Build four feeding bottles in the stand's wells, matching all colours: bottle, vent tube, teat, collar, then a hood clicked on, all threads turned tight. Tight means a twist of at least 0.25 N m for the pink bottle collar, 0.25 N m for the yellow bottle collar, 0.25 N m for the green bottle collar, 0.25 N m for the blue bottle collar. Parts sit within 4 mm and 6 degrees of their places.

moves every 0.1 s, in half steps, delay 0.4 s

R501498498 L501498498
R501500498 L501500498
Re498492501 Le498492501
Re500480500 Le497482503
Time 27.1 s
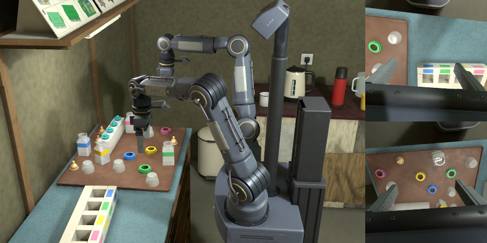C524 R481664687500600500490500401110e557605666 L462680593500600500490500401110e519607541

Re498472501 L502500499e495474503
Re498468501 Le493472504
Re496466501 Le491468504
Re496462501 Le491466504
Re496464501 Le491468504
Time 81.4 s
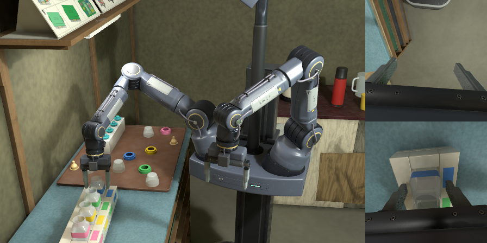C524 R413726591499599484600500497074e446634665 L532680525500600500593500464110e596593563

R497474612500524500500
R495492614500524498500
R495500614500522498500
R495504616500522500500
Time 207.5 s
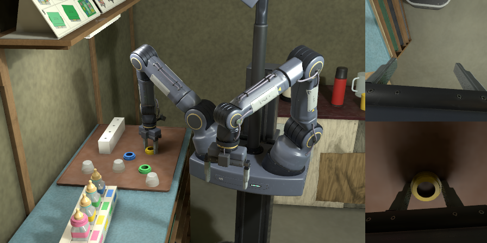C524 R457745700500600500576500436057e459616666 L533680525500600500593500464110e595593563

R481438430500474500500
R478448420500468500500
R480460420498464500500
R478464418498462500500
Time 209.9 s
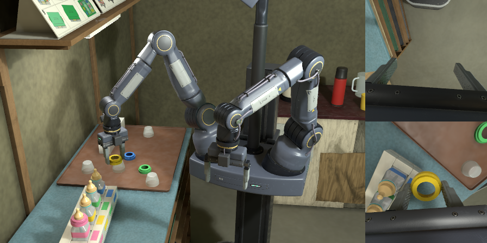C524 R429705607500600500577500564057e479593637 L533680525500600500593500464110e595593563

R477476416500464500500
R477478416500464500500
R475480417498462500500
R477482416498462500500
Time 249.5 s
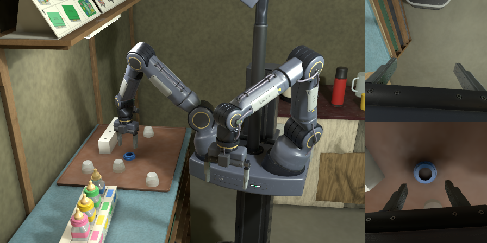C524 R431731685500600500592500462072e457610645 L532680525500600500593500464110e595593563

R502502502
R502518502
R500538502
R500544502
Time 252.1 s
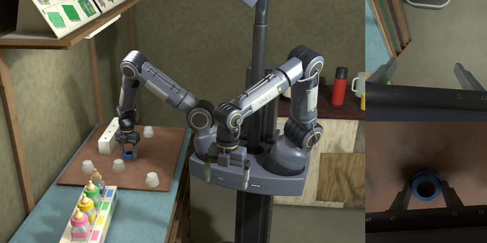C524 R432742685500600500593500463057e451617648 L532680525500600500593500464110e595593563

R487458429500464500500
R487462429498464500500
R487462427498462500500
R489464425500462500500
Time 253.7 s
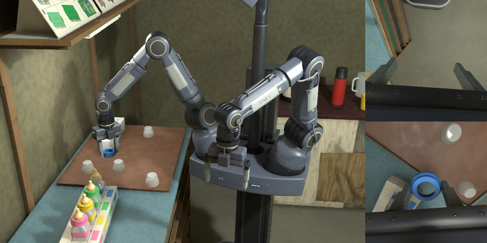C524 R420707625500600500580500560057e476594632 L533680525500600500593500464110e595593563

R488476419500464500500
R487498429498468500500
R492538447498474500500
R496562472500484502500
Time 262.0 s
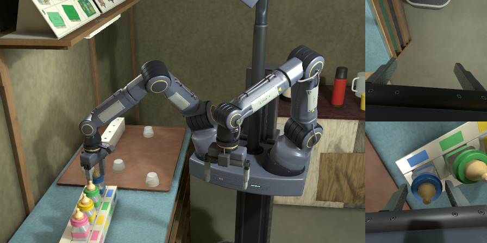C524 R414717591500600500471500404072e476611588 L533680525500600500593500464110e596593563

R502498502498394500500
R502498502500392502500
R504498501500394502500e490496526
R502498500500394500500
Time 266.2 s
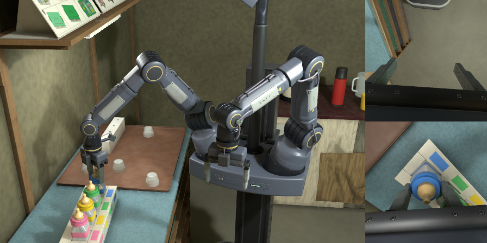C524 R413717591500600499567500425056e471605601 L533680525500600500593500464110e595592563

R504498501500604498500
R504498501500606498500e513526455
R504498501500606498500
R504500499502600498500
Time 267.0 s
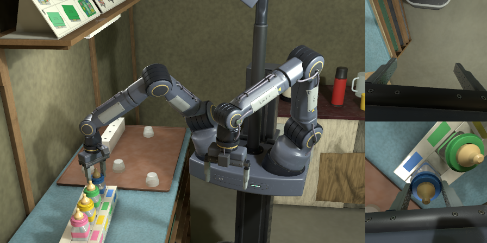C524 R413717591500600499427499432056e477613585 L533680525500600500593500464110e596593563

R502498502500528498500
R502498502500528498500
R504498501500528500500
R504498501500528500500
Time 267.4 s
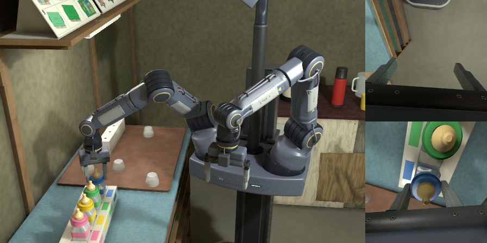C524 R414717591500600500404500471056e479616580 L533680525500600500593500464110e596593563

R504498499500528498500e502514488
R504498499500528498500
R504498499500528498500
R502498502500500500500
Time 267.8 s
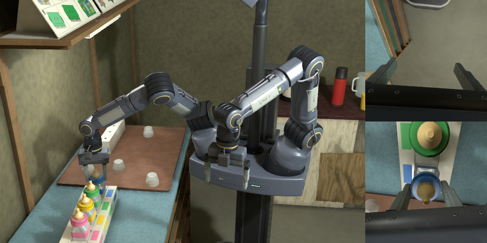C524 R413717592499600500400499491056e480618578 L533680525500600500593500464110e596593563

hold
R502498502500494500500
hold
hold
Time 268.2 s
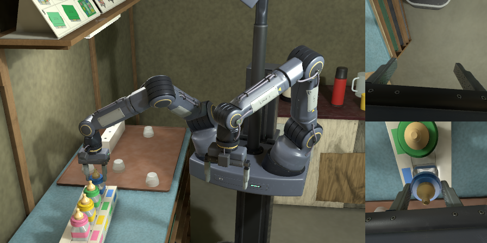C524 R413717592500600500400500508056e480620576 L533680525500600500593500464110e596593563

R502498502500500500516
hold
hold
hold
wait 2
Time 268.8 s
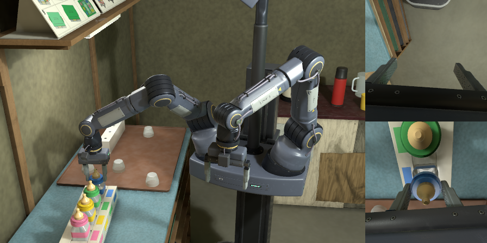C524 R413717592500600500400500503056e480619577 L533680525500600500593500464110e596593563

hold
R503482506
R506462513500500500496
R513460545500496500500
R522474582500492500500
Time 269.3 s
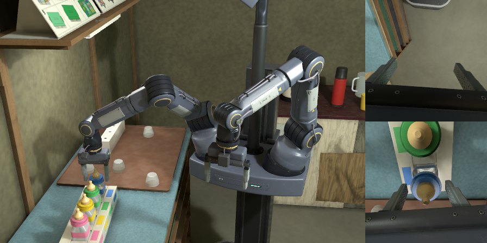C524 R413717592500600500400500503072e480619577 L533680525500600500593500464110e596593563

R526492603500488500500e490468542
R527500609500484500500e483472545
R529506611500482500500e475474550
R528508607500482500500
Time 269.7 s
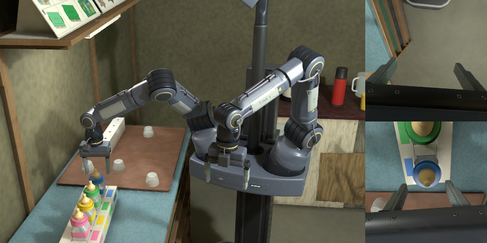C524 R414712596500600500400500502072e481615580 L533680525500600500593500464110e596593563

R526508607502482500500
R529508611502482500500
R529508611500482500500
R528508607500482500500
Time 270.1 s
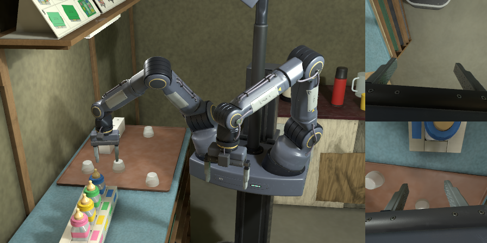C524 R420711619499600500400499491068e478608590 L533680525500600500593500464110e596593563

R527508609500482500500
R527506609500482500500e469504563
R529506611502482500500
R529508609502482500500
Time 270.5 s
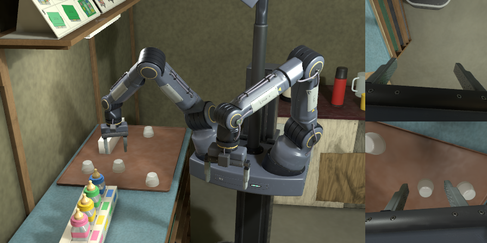C524 R425714642500600500403499478068e471604605 L533680525500600500593500464110e595593563

R526508607500482500500
R527508609500482500500
R529508609500482500500
R529508609500482500500
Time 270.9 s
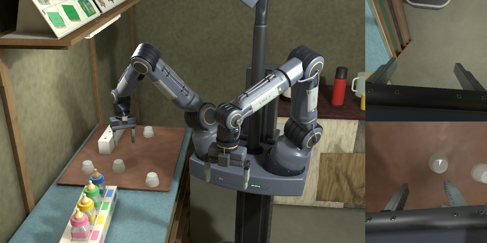C524 R432716668500600500407500463068e465604619 L533680525500600500593500464110e595593563

R529508609502482500500e465540562
R529508609502482500500e469544563
R529508609500482502500e475546573
R529508609500482502500
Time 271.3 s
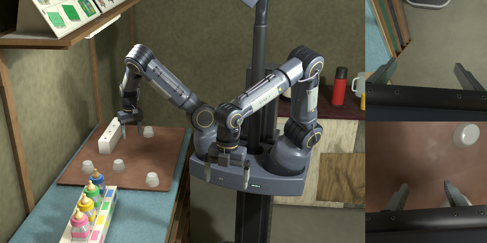C524 R436718688500600499412500452068e458608634 L533680525500600500593500464110e596593563

R529508609500482500500
R528510607500482500500
R528516607502484500500
R528522605502488500500
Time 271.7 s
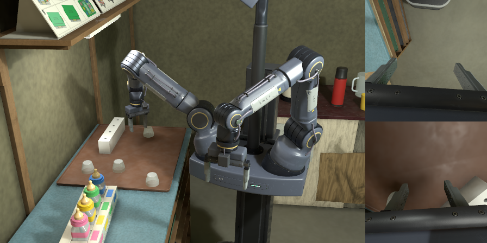C524 R442720715500600499421499439068e451617648 L533680525500600500593500464110e595593563

R520530580500492502500
R513536549500496502500
R507528521
hold
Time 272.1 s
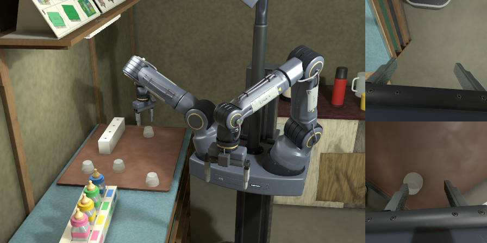C524 R448724738501600500429500430068e450628666 L533680526500600500593500464110e595593563

hold
R502498500
hold
R500506500
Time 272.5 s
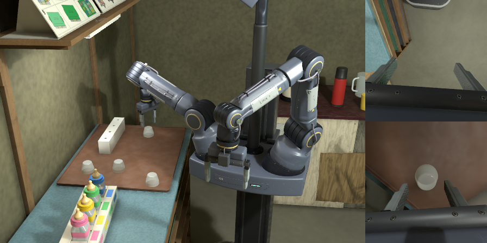C524 R450730747500600499431499428068e451637677 L533680526500600500593500464110e596593563

R500526500
R500544498
R502546500e491534505
R500536500
R502518500
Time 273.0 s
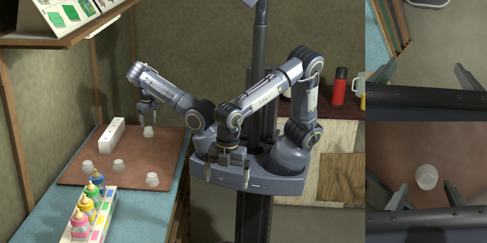C524 R450730747500600500431500428068e451637677 L533680526500600500593500464110e595593563

hold
R502498500
hold
hold
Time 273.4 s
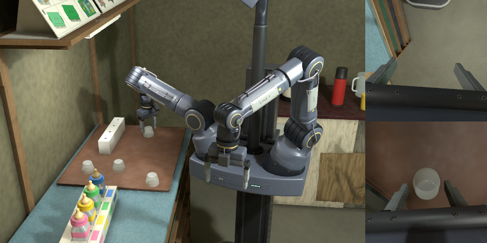C524 R450739747500600500431500428068e450643679 L533680526500600500593500464110e596593563

hold
R502500500
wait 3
R502498500500500500473
hold
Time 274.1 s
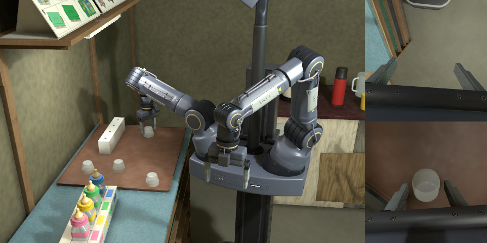C524 R450740747500600500431500428068e450644679 L533680526500600500593500464110e596593563

hold
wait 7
R502492498
R501474492
R496456476
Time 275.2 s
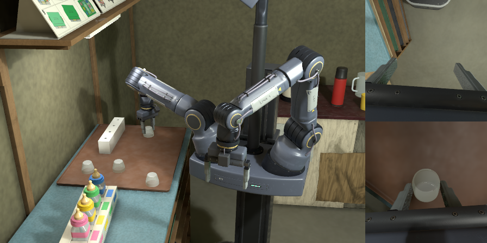C524 R450740747500600500431500428052e450644679 L533680526500600500593500464110e596593563

R492450445500496500500
R487454413500494500500
R485462399500492500500
R484468395500490498500
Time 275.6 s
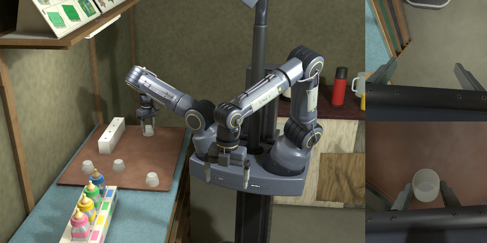C524 R450737746500600500431500428052e450642678 L533680526500600500593500464110e596593563

R485472399500488498500
R482472395500486500500e517442425
R482472395498486500500e523444426
R484474395498486500500
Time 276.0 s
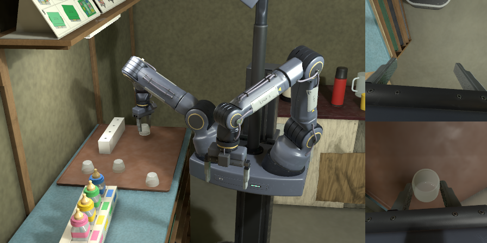C524 R447729730499600500434500425052e449628664 L533680525500600500593500464110e596593563

R484474397500486500500
R485472399500488500500
R482472395498488500500
R482472395498486500500
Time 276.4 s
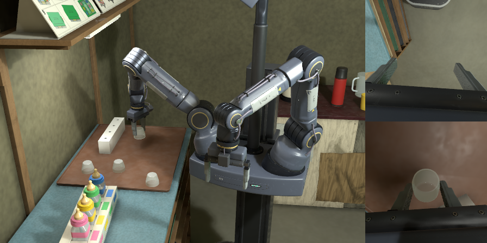C524 R442722705500600500442500418052e453615648 L533680525500600500593500464110e595593563

R484472395500486500500
R484472397500486500500e552466470
R482472395500486500500e549470474
R482474394498486498500
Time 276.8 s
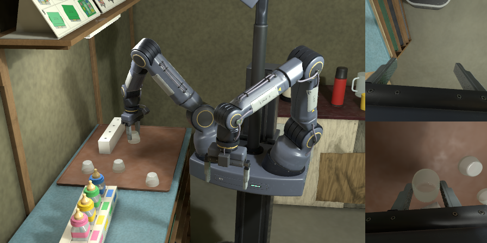C524 R438716682500600500451500413052e464603636 L533680525500600500593500464110e595593563

R484474395498488500500
R484472397498488500500
R484472395500486500500
R484472395500486500500
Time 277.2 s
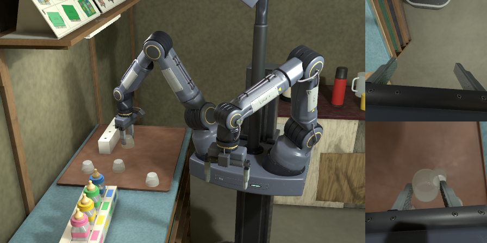C524 R434711660500600501460501408052e476594630 L533680525500600500593500464110e595593563

R484472395498486500500e518498461
R484470393498486500500e515502455
R484472395500488500500
R484472397500488500500
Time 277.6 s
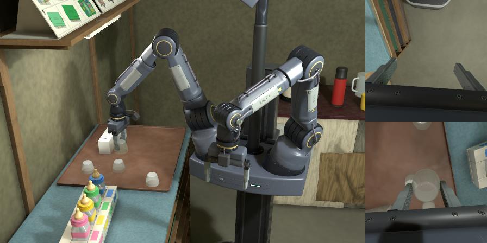C524 R431706640500600500468501405052e484591627 L533680525500600500593500464110e595593563

R484472397498486500500
R486474397498486500500
R484474397498486500500
R484474397500486500500
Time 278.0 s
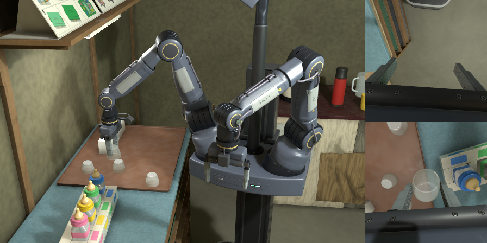C524 R426699614500600501478501402052e487591617 L533680525500600500593500464110e595593563

R484474395500488500500
R484474395498488500500
R484476395498486500500e494532444
R484480395498486500500e491538441
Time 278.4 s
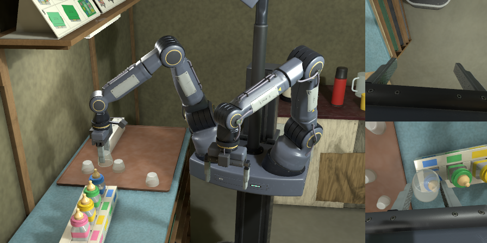C524 R423694592500600500488500401052e488594607 L533680525500600500593500464110e595593563

R484482395500486500500
R482486395500486500500
R484490395498488500500
R484498393498488502500
